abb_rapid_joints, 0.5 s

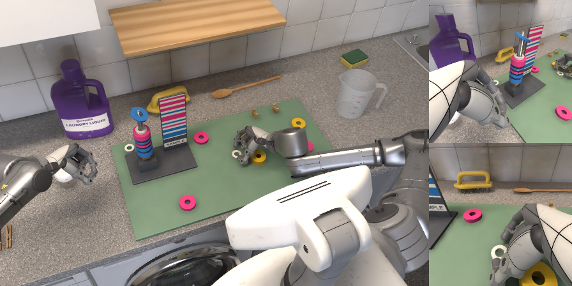R joints 41 66 -71 117 13 -39 118, 622 -200 27, 14 56 -82, 97 -24 0, 22, tips 15 24 122, 17 77 124, 6 47 81, -11 44 71. L joints 56 82 -57 117 106 -38 28, 595 240 184, -23 -53 -82, -92 40 0, 0, tips 18 -43 122, 20 -56 123, 7 -47 73, -10 -44 65. Torso joints 792. Camera -78 221 1054, 57 -28 -77, -41 -91 3
T_ROB_R: MoveAbsJ [40.9,66.4,-71.4,117.2,12.8,-39.2,118.3], vmax, fine, tool0;
T_ROB_R: g_MoveTo 22.0;
T_ROB_R: Set_thumb [15.3,23.8,121.9];
T_ROB_R: Set_index [16.9,77.4,123.6];
T_ROB_R: Set_middle [6.4,46.6,80.6];
T_ROB_R: Set_ring [-10.6,43.6,71.2];
T_ROB_L: MoveAbsJ [55.7,81.6,-56.6,117.1,105.6,-37.6,28.2], vmax, fine, tool0;
T_ROB_L: g_MoveTo 0.0;
T_ROB_L: Set_thumb [18.4,-42.8,121.5];
T_ROB_L: Set_index [20.4,-55.7,123.2];
T_ROB_L: Set_middle [7.2,-47.0,73.4];
T_ROB_L: Set_ring [-10.5,-44.3,65.4];
Set_torso [791.8];

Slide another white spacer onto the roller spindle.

T_ROB_R: MoveAbsJ [40.2,65.8,-71.2,116.6,12.0,-39.0,118.4], vmax, fine, tool0;
T_ROB_R: g_MoveTo 9.4;
T_ROB_R: Set_thumb [17.0,32.2,121.9];
T_ROB_R: Set_index [17.9,67.9,123.6];
T_ROB_R: Set_middle [6.4,47.1,80.5];
T_ROB_R: Set_ring [-10.6,42.9,71.3];
T_ROB_L: g_MoveTo 0.6;
T_ROB_L: Set_thumb [18.4,-45.2,121.0];
T_ROB_L: Set_index [20.0,-53.3,122.2];
T_ROB_L: Set_middle [7.1,-47.0,74.1];
T_ROB_L: Set_ring [-10.5,-44.4,66.0];
